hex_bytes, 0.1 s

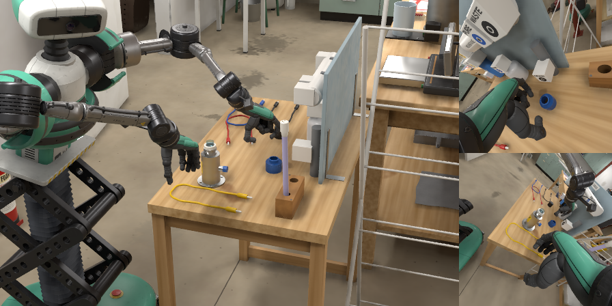R -150 842 1504, 0 100 -1, 44 1 90, 59, tips 15 10 124, 21 84 125, 4 84 125, -12 85 122, -27 84 111. L 85 895 1784, 0 100 -1, -92 0 -40, 29, tips 16 -17 107, 16 -77 108, 6 -43 74, -10 -40 66, -22 -39 59. Base. Camera 1760, -1 46 89, 100 2 0

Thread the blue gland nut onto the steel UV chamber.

80080080080080080062180080080080080080080080080080080080080080080081579883B7FF802720B34800800800800800800800800800800800800800800800800800800
